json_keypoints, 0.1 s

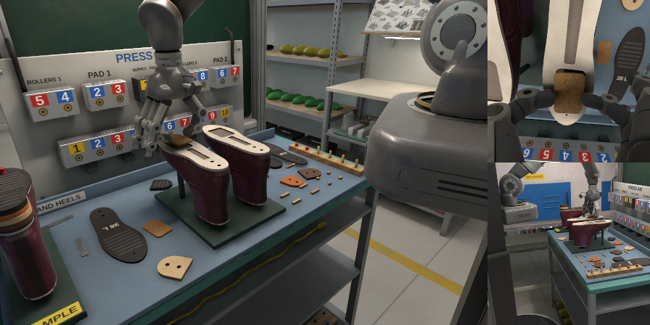R 621 7 208, 0 0 -100, 28 96 0, 36, tips 0 -31 158, 30 95 176, 0 28 160, -30 95 175. Base. Camera 108 547 479, 47 -78 -42, -86 -51 -2
{"arm": {"points": [621.0, 6.7, 327.8, 613.4, -20.0, 207.8, 628.7, 33.4, 207.8], "thumb": [0.0, -30.9, 158.3], "index": [30.3, 94.6, 176.2], "middle": [0.0, 28.1, 159.7], "ring": [-30.3, 95.3, 175.5]}, "base": [0.0, 0.0, 0.000]}

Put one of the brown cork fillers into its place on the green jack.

{"arm": {"points": [622.3, 6.8, 322.3, 615.8, -12.5, 202.3, 628.7, 26.1, 202.3], "thumb": [0.0, -26.3, 156.4], "index": [30.3, 94.3, 176.3], "middle": [0.0, 21.6, 157.4], "ring": [-30.3, 95.3, 175.4]}, "base": [-0.1, 0.0, 0.000]}
